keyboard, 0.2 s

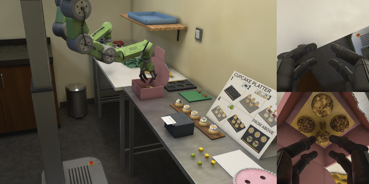R 79 626 1636, 11 96 24, -91 0 42, 24, tips 18 -20 146, 18 20 147, -18 20 147, -18 -20 147. L -217 586 1969, 5 100 6, -14 7 -99, 24, tips 18 20 147, 18 -20 147, -18 -20 147, -18 20 146. Base. Camera 724, 1 40 92, 100 -2 0

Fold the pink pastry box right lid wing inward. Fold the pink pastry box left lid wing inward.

R> d4 r30 s13 q2 L> d28 f2 s2 i4 e22 l2
